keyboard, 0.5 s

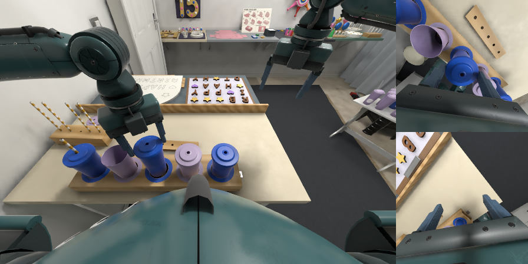R 249 211 362, -1 100 1, 86 1 -50, 94. L -133 277 206, 4 100 -5, 86 -1 51, 74. Base. Head 0 48. Camera 1295, 0 74 67, 100 0 0

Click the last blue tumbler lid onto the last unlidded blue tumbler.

L> d3 f26 s8 i4 j1 x10
